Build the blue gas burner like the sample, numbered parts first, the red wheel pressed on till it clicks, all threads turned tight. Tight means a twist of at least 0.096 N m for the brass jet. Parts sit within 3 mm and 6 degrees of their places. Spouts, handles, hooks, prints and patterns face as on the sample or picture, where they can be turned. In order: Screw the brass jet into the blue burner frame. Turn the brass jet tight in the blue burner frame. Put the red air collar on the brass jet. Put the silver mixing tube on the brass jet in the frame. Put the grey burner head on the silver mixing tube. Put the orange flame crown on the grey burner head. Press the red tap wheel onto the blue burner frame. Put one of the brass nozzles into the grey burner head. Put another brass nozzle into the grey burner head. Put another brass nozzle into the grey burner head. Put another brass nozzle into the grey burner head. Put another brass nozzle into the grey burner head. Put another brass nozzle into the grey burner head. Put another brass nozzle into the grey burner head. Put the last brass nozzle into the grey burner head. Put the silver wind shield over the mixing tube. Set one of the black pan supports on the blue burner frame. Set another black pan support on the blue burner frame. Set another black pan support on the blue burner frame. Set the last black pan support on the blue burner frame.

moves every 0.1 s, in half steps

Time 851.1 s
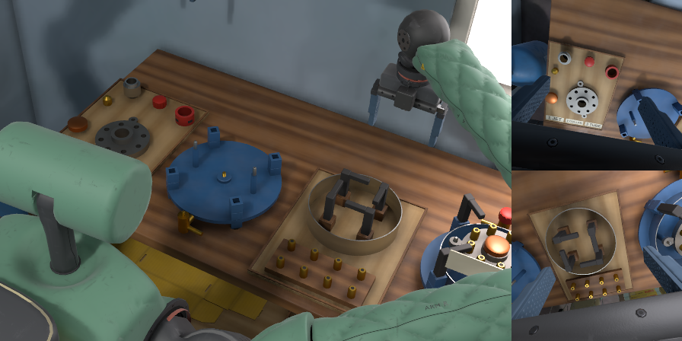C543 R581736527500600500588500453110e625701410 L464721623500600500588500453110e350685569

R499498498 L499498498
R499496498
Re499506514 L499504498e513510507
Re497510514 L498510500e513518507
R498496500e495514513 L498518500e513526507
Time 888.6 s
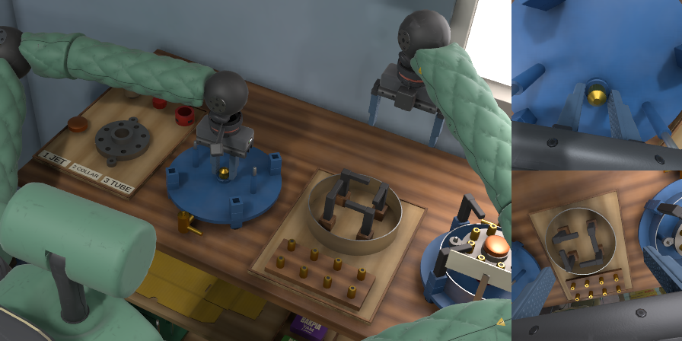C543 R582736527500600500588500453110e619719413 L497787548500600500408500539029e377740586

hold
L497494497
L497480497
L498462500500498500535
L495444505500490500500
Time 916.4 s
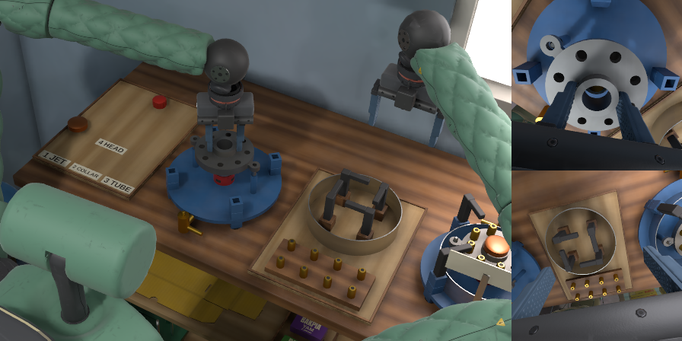C543 R582736527500600500588500453110e619719413 L497769548500600500600500507049e372702567

L498508500
L498506500
L496506499
L496506499
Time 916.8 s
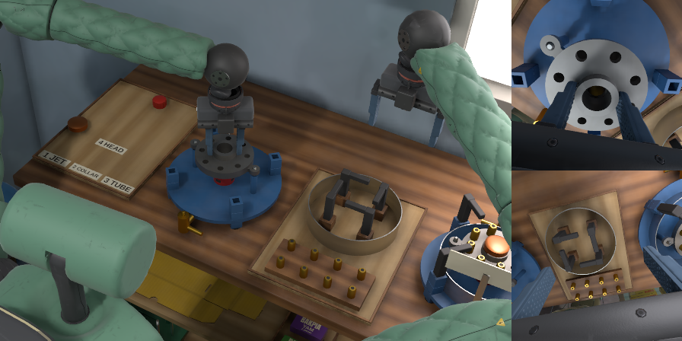C543 R582736527500600500588500453110e619719413 L497771548500600500600500507049e373703568

L496506499
L498504500
L498500500
hold
hold
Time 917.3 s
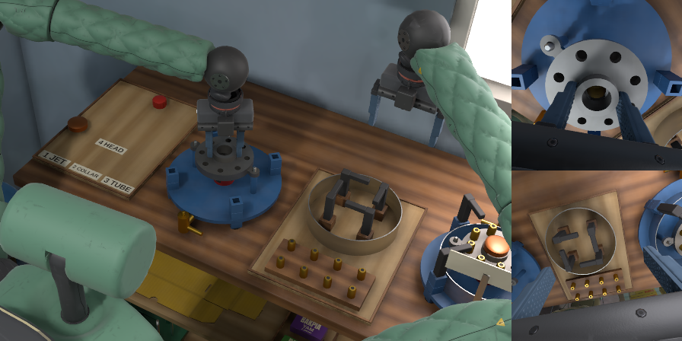C543 R582736527500600500588500453110e619719413 L497772548500600500600500507049e373704568

L498498500498500500513
hold
hold
hold
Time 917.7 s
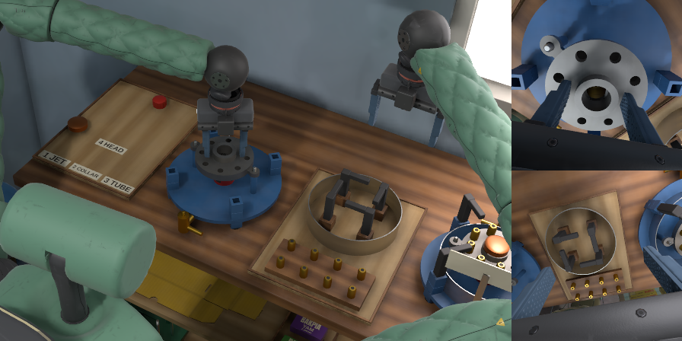C543 R582736527500600500588500453110e619719413 L497772548500600499600500507062e373704569

L497492497
L497478497
L486468505e491494494
L466468514
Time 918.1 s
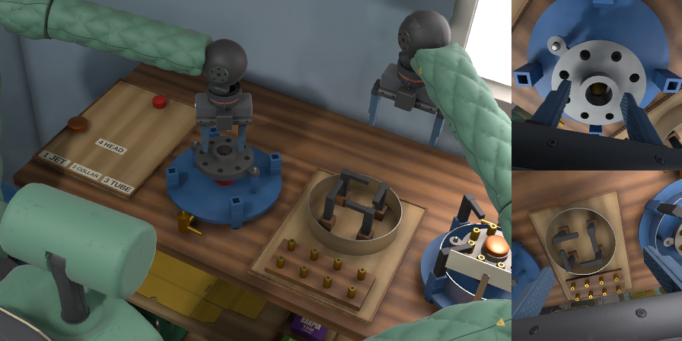C543 R582736527500600500588500453110e619719413 L495768549500600499600500507062e371703568

L440472527
L415480539
L400488548e405534494
L396494549e404536490
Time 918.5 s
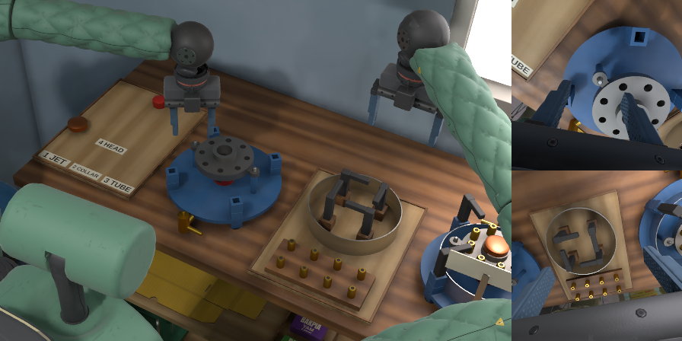C543 R581736527500600500588500453110e619719413 L477765558501600499600499507062e354707566

L398498548502500500500e406542490
L398502548e410550489
L398504550e411552485
L396508549e414556482
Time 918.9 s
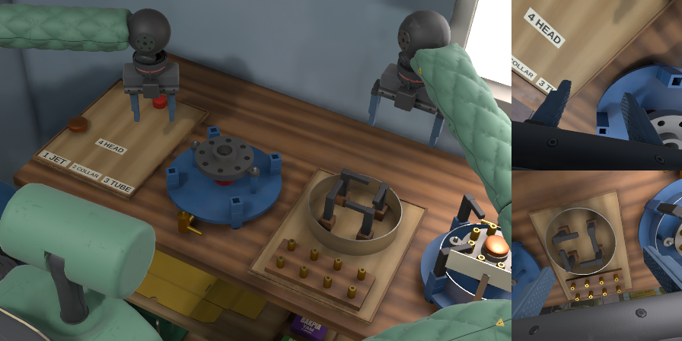C543 R582736527500600500588500453110e619719413 L456766569501600500600499507062e332717562

L398510548e418556481
L398514548e421558477
L398516548e425560476
L401518546e432562476
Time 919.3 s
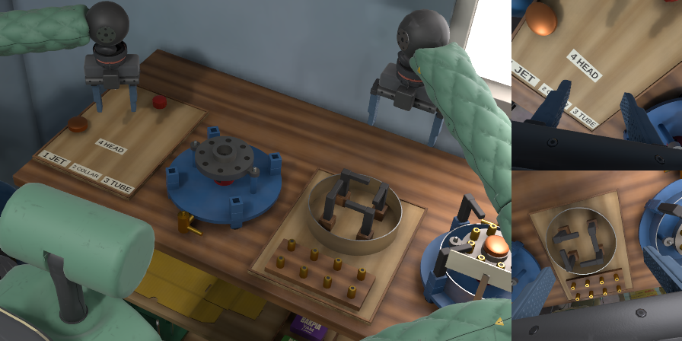C543 R581736527500600500588500453110e619719413 L434770579501600500600499506062e313730556

L403524547e437560473
L405532545e441562472
L414540541e449560473
L428546534e460552478
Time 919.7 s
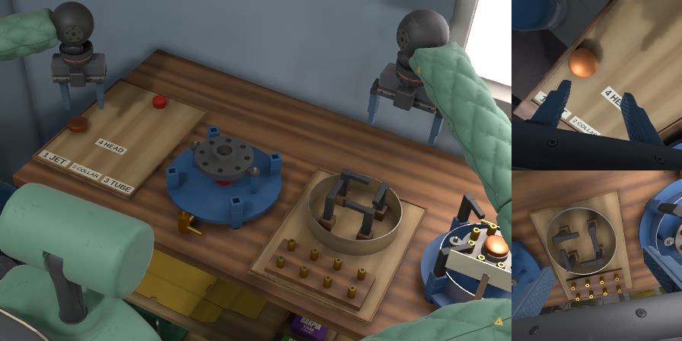C543 R581736527500600500588500453110e619719413 L415778589501600500600499507062e298744549

L452542521
L473534510
L491522502
hold
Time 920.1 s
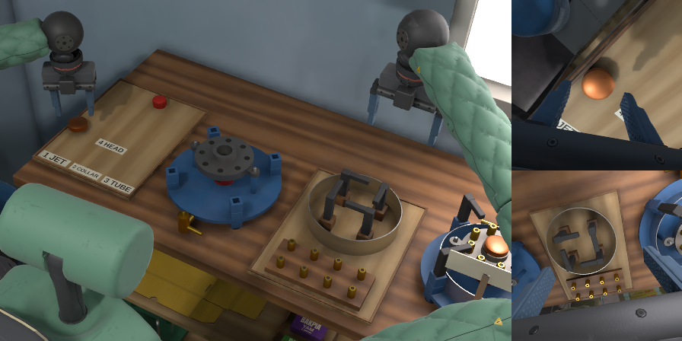C543 R581736527500600500588500453110e619719413 L410785592500600500600500506062e294751547

hold
hold
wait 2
L503496497
hold
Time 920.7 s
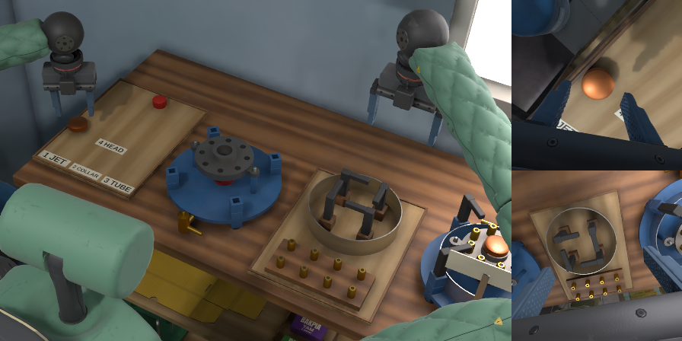C543 R581736527500600500588500453110e619719413 L410785592500600500600500507062e294751547

L503496497
hold
hold
L501506496
L501516496
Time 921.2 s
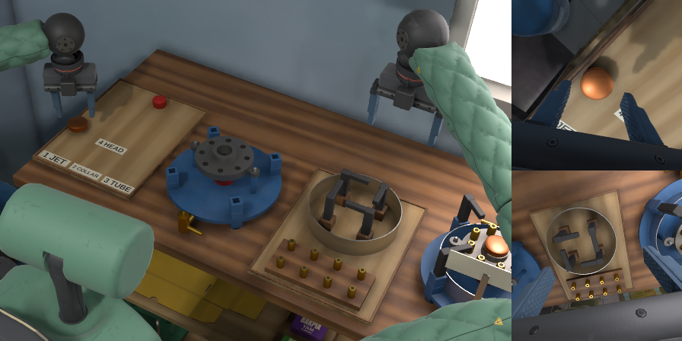C543 R581736527500600500588500453110e619719413 L410786591500600500600500507062e294751547

L501528496
L500532498
L500526498
L500516498
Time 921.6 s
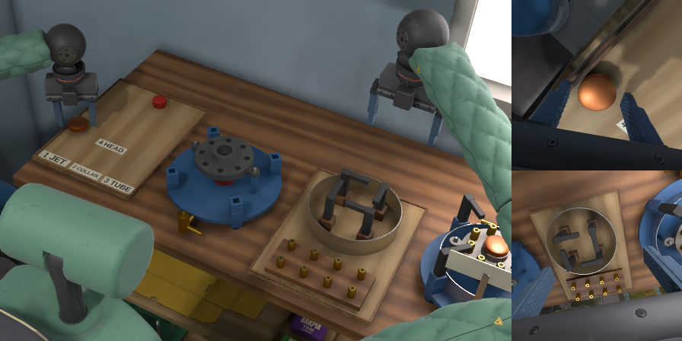C543 R581736527500600500588500453110e619719413 L410792591500600500600500507062e293753547

hold
L501500496
L501496496500500500460
L500496498500500500460
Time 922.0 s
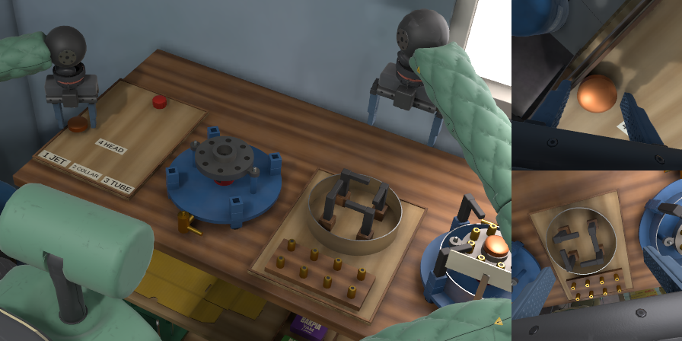C543 R581736527500600500588500453110e619719413 L410793591500600500600500507058e293754547

L500496498500500500460
L500496498502500500460
L500494498502500500490
L503480497500500500490
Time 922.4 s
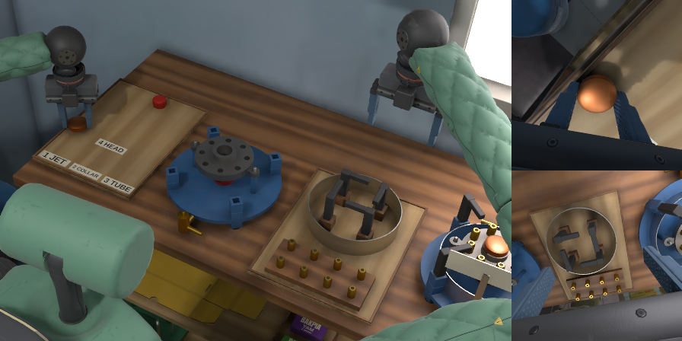C543 R581736527500600500588500453110e619719413 L410792591500600500600500507044e293754547

L510462492500500500490e516474510
L531442483e530458520
L554430472e545440527
L575434462
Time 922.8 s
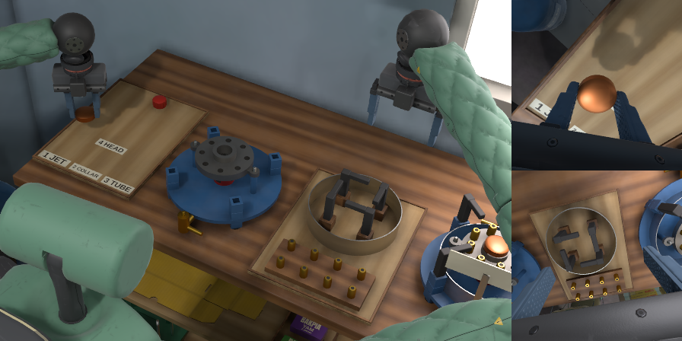C543 R581736527500600500588500453110e619719413 L418781587500600500600500507044e298746549

L584442456
L591450454
L591458454e578434537
L594460450e584430534
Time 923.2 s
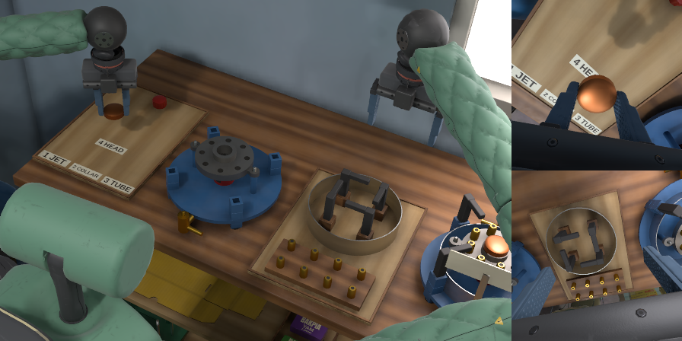C543 R581736527500600500588500453110e619719413 L437771578500600500600500507044e312732556

L596464451e587436533
L594468452e589444531
L595470453e594442528
L595474453e595444525
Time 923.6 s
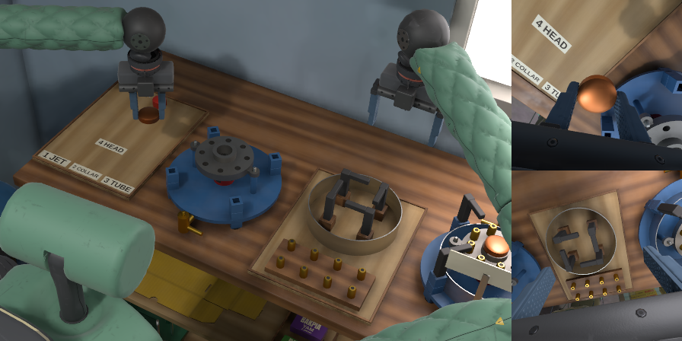C543 R581736527500600500588500453110e619719413 L458765568500600500600500507044e330718562

L594478450e598450521
L594480450e600454520
L596480451e605458517
L596484451e607462515
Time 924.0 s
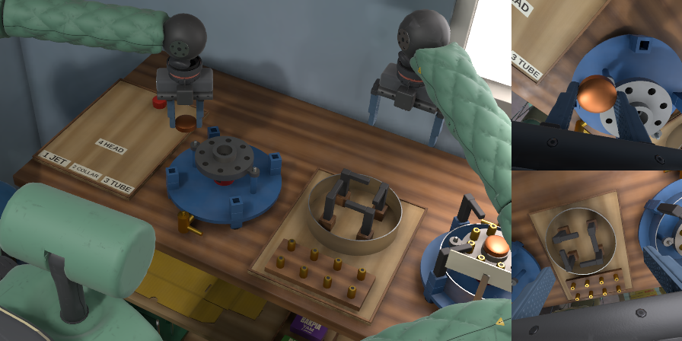C543 R582736527500600500588500453110e619719413 L479762557500600500600500507044e350707565

L594490452e606468513
L584498456e598474511
L568506465e580484509
L542512477e553498509
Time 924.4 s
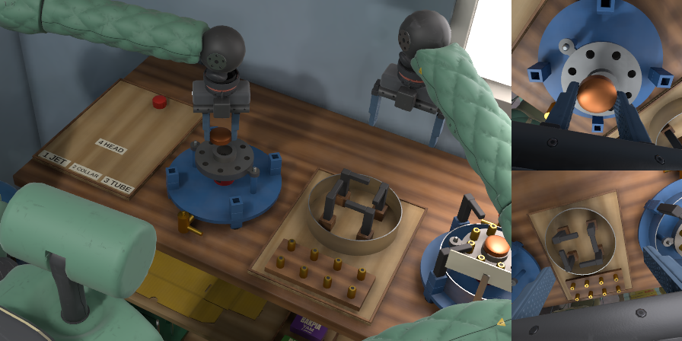C543 R582736527500600500588500453110e619719413 L496762549500600500600500507044e369700566

L517514488e529506509
L501510496e515508508
hold
hold
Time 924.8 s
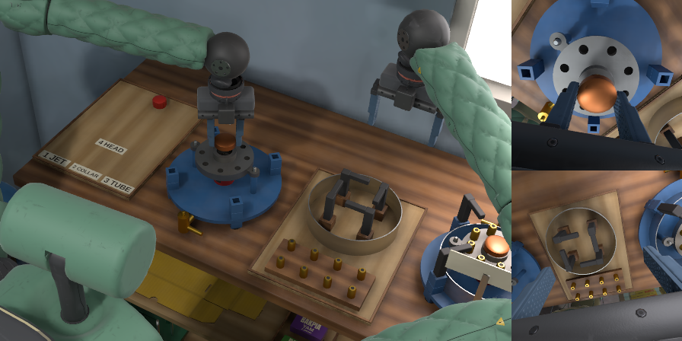C543 R581736527500600500588500453110e619719413 L497764548500600500600500507044e372700566

hold
hold
hold
L494498501
hold
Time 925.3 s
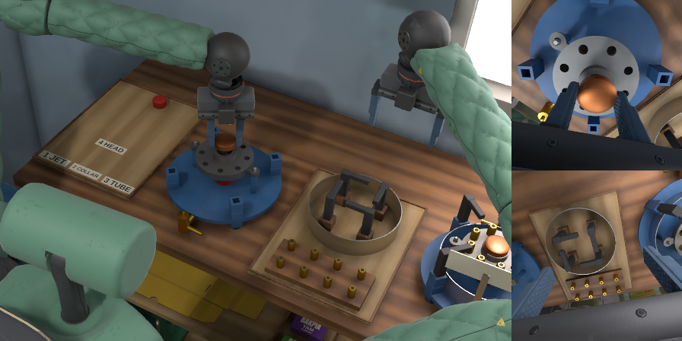C543 R582736527500600500588500453110e619719413 L497764548500600500600500507044e372700566

hold
L498496500
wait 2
L496502499
L497506497
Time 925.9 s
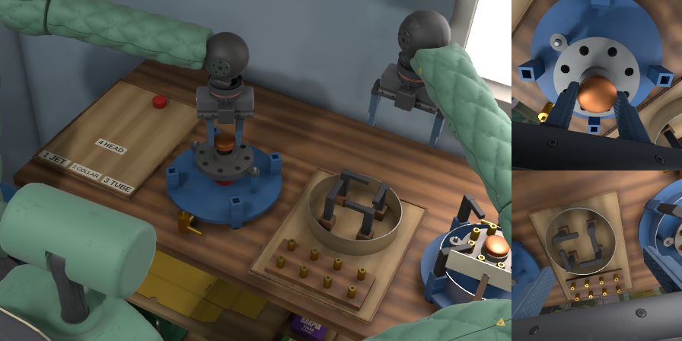C543 R582736527500600500588500453110e619719413 L497765548500600500600500507044e372701566

L499508498
L498506500
L498506500
L498508500
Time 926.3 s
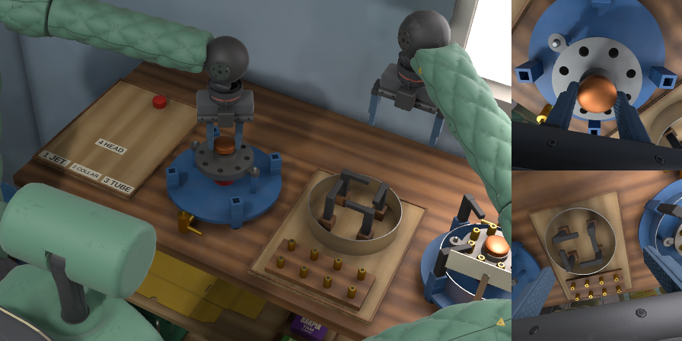C543 R582736527500600500588500453110e619719413 L497767548500600500600500507044e372701567

L498508500
L498506500
L498502500
hold
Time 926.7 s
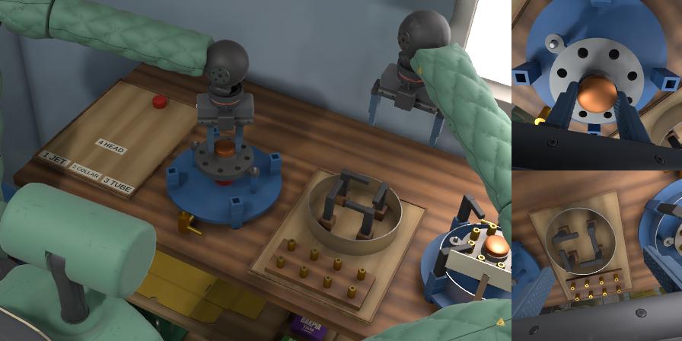C543 R582736527500600500588500453110e619719413 L497769548500600500600500507044e372702567

hold
L497498497500500500510
hold
L498498500
L498498500
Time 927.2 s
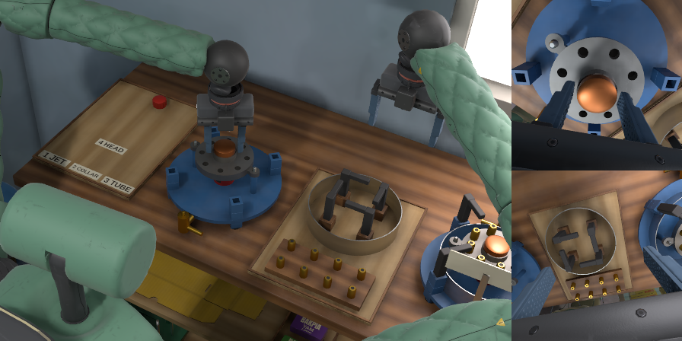C543 R582736527500600500588500453110e619719413 L497769548500600500600500507054e372702567

L498492500
L496478499
L492468508500500500496
L482468524e486502499
